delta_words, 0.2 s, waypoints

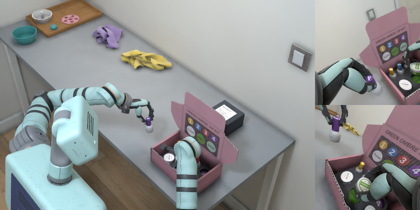R 87 1221 1072, -25 96 12, 45 0 89, 36, tips 13 13 105, 18 61 105, 3 62 105. L -39 1139 1194, 35 92 -20, -73 14 -67, 12, tips 13 -25 105, 17 -51 105, 3 -49 106. Base. Camera 2070, 0 67 75, 100 0 0

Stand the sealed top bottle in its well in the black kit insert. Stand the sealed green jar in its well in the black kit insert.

R left 1 down 22 near 1 tipaway 0 close 15t501518497i499489498m500493498 L right 0 close 12t501488497i500507498m500503499 B500500500
